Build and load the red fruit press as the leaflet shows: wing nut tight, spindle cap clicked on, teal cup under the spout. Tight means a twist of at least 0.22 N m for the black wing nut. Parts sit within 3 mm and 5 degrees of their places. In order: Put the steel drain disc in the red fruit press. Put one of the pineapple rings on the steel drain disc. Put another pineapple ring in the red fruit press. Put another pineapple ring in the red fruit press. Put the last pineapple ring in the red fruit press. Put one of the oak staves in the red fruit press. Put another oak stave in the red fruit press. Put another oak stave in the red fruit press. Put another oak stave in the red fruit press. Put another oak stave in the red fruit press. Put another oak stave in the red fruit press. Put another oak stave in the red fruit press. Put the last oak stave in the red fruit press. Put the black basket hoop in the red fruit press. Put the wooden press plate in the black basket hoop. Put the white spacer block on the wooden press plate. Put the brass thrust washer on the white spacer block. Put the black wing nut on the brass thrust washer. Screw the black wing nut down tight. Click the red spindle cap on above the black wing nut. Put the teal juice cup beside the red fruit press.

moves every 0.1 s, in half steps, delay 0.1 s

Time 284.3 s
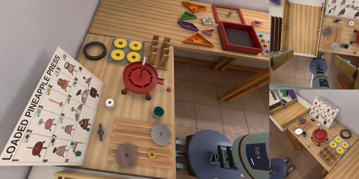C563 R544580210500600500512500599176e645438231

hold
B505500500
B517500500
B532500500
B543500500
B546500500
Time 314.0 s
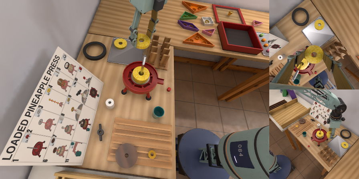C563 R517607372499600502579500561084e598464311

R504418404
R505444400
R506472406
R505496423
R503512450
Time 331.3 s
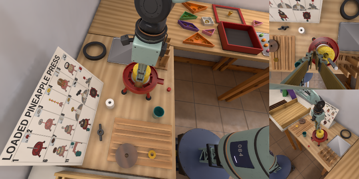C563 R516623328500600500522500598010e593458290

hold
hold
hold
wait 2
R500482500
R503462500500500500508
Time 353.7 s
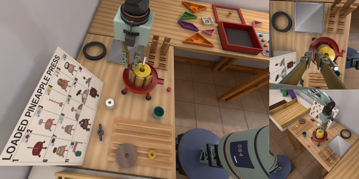C563 R505623346500600500598500478020e586467300

R500468503500498500508
R503452521500486500500
R507452545501470498500
R512472573498452499500
R519494586498440499500
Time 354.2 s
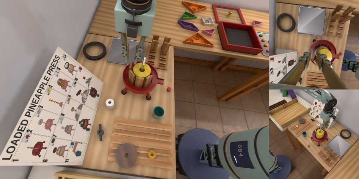C563 R505614351500600501599500489028e590465300

R537514593500434500500
R555522590502432501500
R567526585502432501500
R570528582503432500500
R571528580503432500500
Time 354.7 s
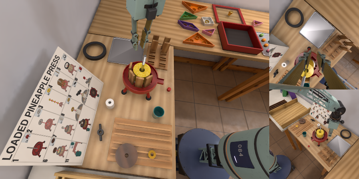C563 R516617374499600499588501547028e594468314

R570528582503434500500
R571530583503434500500
R569528579504436498500
R565526575504440498500
R552522562503450497500
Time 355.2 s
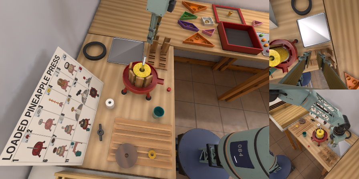C563 R535625396499600499543501590028e602472327

R538520545501464498500
R520520522503482500500
R506518508504494498500
hold
R498502499
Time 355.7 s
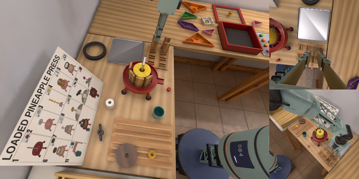C563 R544630406499600499516501599028e605475335

hold
hold
R500512500
R502524501
R502530501
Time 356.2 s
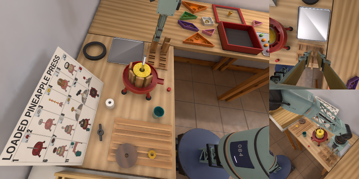C563 R544631406500600500516500599028e604475334

R501526498
R501520498
R500514500500500500472
R500506500
hold
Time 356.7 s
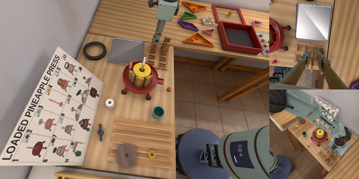C563 R544638406500600500516500599028e603478337

hold
hold
hold
R500496500
R500482500
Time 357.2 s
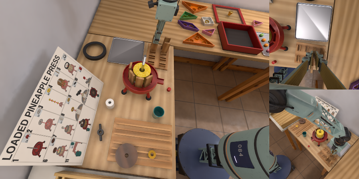C563 R544638406500600500516500599008e603478337

R500464497500502500500
R499442483500512500500
R496428468500526500500
R492430441500548500500
R489444420498564499500
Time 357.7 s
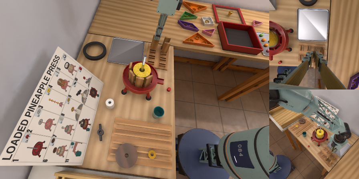C563 R544626402500600501526499597008e606471331

R488454409497570497500
R489456407496570499500
R489460407496570499500
R486466405496570499500
R487474400496570499500
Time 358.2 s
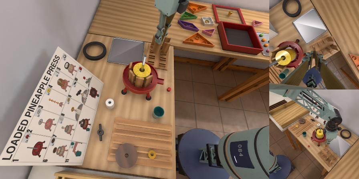C563 R541613379499600502578499562008e610458313

R486484395496568499500
R485490391496568499500
R485498391494566500500
R485504396494562500500
R485524422494546500500
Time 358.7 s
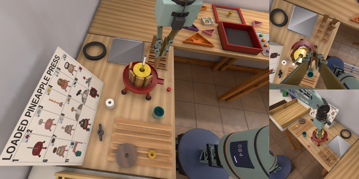C563 R537609351500600502600500503008e611450296

R483540452496528499500
R486544483497514500500
R493530496
R497514500
hold
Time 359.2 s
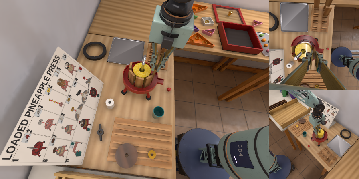C563 R534617340501600500597499478008e606452293

hold
R500500500
R500502500
R498508499
R498512499
